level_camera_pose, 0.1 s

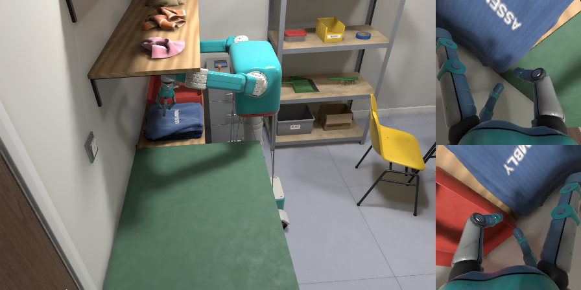R -334 891 1782, -20 98 -1, -98 -20 -4, 28, tips 0 -21 123, 96 0 109, 0 21 123, -96 0 109. L -321 894 1524, -20 98 0, 98 20 6, 28, tips 0 21 123, 96 0 109, 0 -21 123, -94 0 111. Base. Camera 1112, -3 61 79, 100 4 0
R417723695480598499402480496028t500500500i500500500m500500500r500500500 L420723631480598500598520506028t500500500i500500500m500500500r500500500 B500500500

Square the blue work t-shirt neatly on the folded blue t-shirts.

R417723696480598499402480496028 L420723631480598500598520506029t500500499r497500498 B512500500
